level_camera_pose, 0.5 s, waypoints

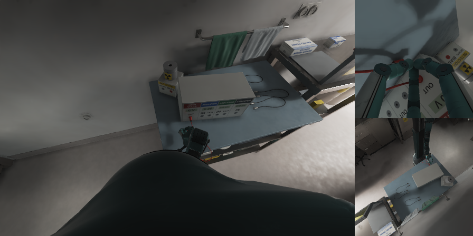R 46 702 336, -23 64 74, -19 -77 61, 2, tips 0 -9 153, 8 5 152, -8 5 153. Base. Camera 750, 0 86 51, 100 0 0
R511676334477564574481423561002t500500500i500500500m500500500 B500500500

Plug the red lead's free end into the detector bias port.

R514676333473564572478424560000t500501500m501500500
